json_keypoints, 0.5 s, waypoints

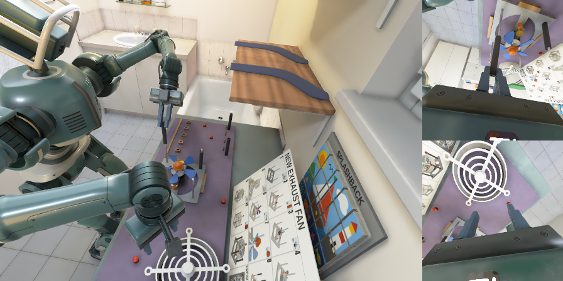R 510 -344 182, -1 0 -100, -58 -82 0, 63. L 398 20 227, 1 -67 -75, 100 1 0, 13. Base. Camera 622 -532 675, -6 75 -66, 99 15 7
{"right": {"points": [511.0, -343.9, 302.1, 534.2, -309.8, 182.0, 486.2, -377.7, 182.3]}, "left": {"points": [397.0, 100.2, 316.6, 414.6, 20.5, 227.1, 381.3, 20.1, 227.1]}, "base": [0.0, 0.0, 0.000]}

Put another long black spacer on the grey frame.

{"right": {"points": [511.0, -343.7, 301.9, 534.2, -309.6, 181.7, 486.2, -377.5, 182.0]}, "left": {"points": [396.5, 99.9, 268.6, 407.4, 20.1, 179.1, 387.4, 19.9, 179.1]}}
